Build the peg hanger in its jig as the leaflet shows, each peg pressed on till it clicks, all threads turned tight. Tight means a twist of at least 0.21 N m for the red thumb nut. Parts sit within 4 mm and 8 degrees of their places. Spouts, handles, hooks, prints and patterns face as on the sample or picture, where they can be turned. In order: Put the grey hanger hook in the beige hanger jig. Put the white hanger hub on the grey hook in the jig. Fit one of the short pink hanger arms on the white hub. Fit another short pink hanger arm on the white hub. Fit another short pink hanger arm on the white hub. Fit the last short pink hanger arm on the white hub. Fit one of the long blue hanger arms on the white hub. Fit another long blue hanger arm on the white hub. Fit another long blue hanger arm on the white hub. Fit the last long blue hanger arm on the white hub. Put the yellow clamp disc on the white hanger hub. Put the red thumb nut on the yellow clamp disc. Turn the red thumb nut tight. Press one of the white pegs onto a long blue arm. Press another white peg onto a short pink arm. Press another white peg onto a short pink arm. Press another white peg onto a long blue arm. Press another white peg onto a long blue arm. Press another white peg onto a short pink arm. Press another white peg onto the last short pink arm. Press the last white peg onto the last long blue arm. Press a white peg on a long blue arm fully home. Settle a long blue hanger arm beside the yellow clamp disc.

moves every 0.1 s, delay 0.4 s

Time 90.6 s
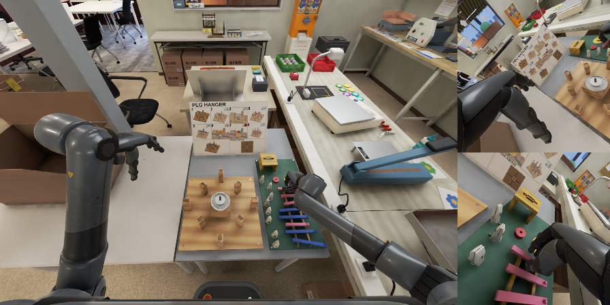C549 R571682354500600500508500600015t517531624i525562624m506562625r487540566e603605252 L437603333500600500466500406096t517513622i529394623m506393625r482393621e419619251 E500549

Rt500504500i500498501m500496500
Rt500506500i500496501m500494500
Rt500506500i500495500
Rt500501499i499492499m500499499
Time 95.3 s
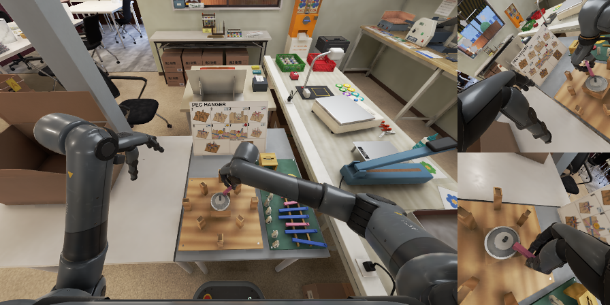C549 R502660345521595479430530565007t517535624i525559625m506558625r486543556e582598288 L437602333500600500466500406096t517513622i529394623m506393625r482393621e419619251 E500549

R502505498511491511500t501509497i500495498m500496498
R503503497514496514500t500503499i500498499m500499499
R503502497513503514500t500499500i500501500m500501500
R502501498508504509500t500499500i500501500m500501500
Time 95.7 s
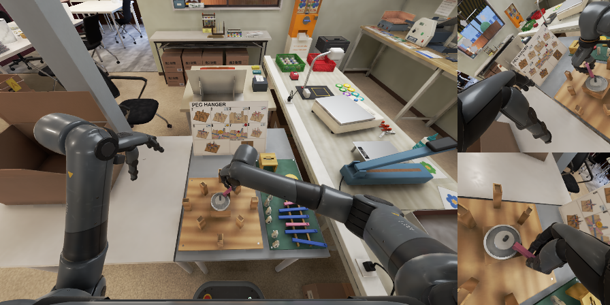C549 R502664345521595479430530565007t517535624i525559625m506558625r486543556e581599287 L437602333500600500466500406096t517513622i529394623m506393625r482393621e419619251 E500549

Rt500498500i500502500m500502500
Rt500498500i500503500m500502500
R500501500t500495500i500505500m500505500r500499502
Rt500496500i500503500r500499505
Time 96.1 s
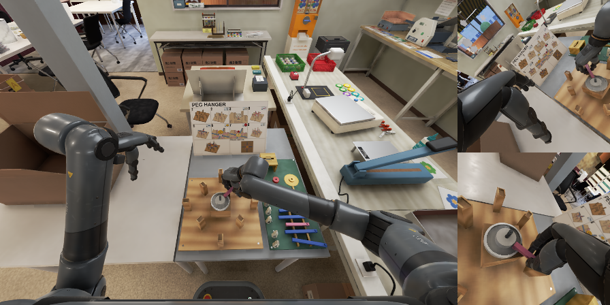C549 R502666345504600497424505565009t517534624i525560625m506559625r486543556e589602277 L436602333500600500466500406096t517513622i529394623m506393625r482393621e419619251 E500549

Ri500502500r500499505
R500496500r500499505
R501488500t500500499r500499505
R506480500500501500500r500499505
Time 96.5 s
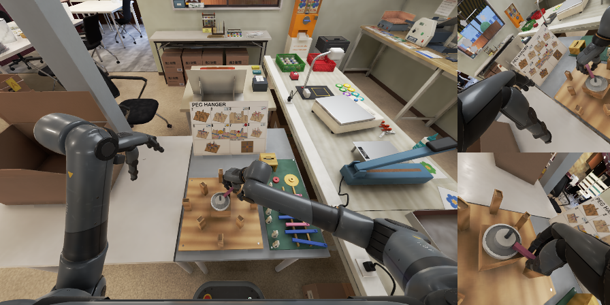C549 R502666345501600500425501566015t517531624i525563625m506562625r486543556e590603275 L437603333500600500466500406096t517513622i529394623m506393625r482393621e419619251 E500549

R520478498500503500500
R536482495500507500500
R552492493500513501500
R562502493500518501500
